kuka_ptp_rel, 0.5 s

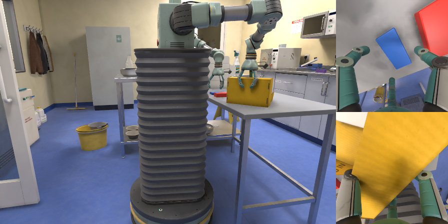R joints 96 9 -115 94 -106 80 9, 457 -5 919, -5 -4 -100, -64 -77 7, 46, tips 0 -36 147, 23 16 147, -23 16 147. L joints 91 68 -121 105 -118 72 -65, 413 417 861, 0 0 -100, 10 -100 0, 109, tips 0 63 147, 54 -32 147, -54 -31 147. Torso joints 423. Base. Camera -108 -1169 1071, 7 97 -25, 100 -8 -1

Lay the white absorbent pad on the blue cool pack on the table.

R: PTP_REL {A1 -0.02, A2 -0.03, A3 0.00, A4 -0.10, A5 0.03, A6 0.01, A7 -0.09}
R: GRIP(42.6)
L: PTP_REL {A1 3.56, A2 1.40, A3 0.87, A4 1.92, A5 0.07, A6 4.86, A7 -2.08}
L: GRIP(109.9)
